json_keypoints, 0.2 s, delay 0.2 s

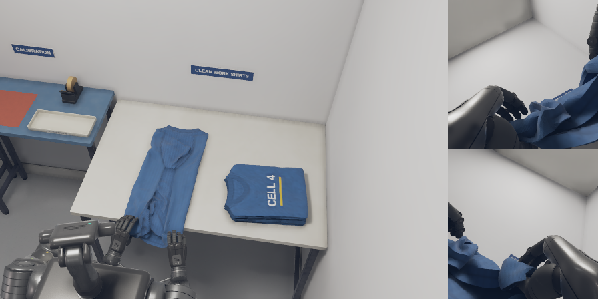R 456 -88 807, 93 27 -24, 23 6 97, 0, tips 18 43 122, 23 59 126, 4 57 125, -13 52 122, -28 54 109. L 492 79 797, 95 -27 -17, -17 5 -98, 43, tips 15 -18 125, 21 -76 126, 4 -76 125, -13 -76 122, -28 -78 109. Base. Camera -436 -375 2444, 65 6 -76, 14 -99 4
{"right": {"points": [343.7, -121.4, 835.4, 453.2, -89.1, 797.2, 457.8, -87.8, 816.7], "thumb": [18.0, 43.2, 122.1], "index": [22.8, 58.6, 125.7], "middle": [3.7, 57.3, 125.2], "ring": [-12.8, 52.1, 122.0], "little": [-28.0, 53.6, 109.3]}, "left": {"points": [377.8, 111.2, 817.4, 486.4, 80.8, 765.8, 496.8, 77.9, 827.6], "thumb": [15.1, -18.2, 124.8], "index": [20.9, -75.8, 125.7], "middle": [4.1, -76.0, 125.5], "ring": [-12.6, -76.0, 121.5], "little": [-27.5, -77.8, 109.3]}, "base": [0.0, 0.0, 0.000]}

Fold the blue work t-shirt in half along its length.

{"right": {"points": [343.5, -121.3, 835.3, 453.1, -89.0, 797.3, 457.6, -87.7, 816.7], "thumb": [18.2, 65.5, 110.5], "index": [20.3, 40.8, 118.5], "middle": [4.4, 48.5, 121.1], "ring": [-12.8, 51.8, 122.0], "little": [-27.9, 54.4, 109.3]}, "left": {"points": [375.0, 110.6, 821.5, 483.2, 80.7, 769.1, 494.1, 77.4, 830.1], "thumb": [15.4, -18.3, 124.9], "index": [20.8, -75.4, 125.7], "middle": [4.1, -75.7, 125.5], "ring": [-12.7, -75.5, 121.5], "little": [-27.7, -77.6, 109.3]}, "base": [0.2, 0.0, 0.000]}
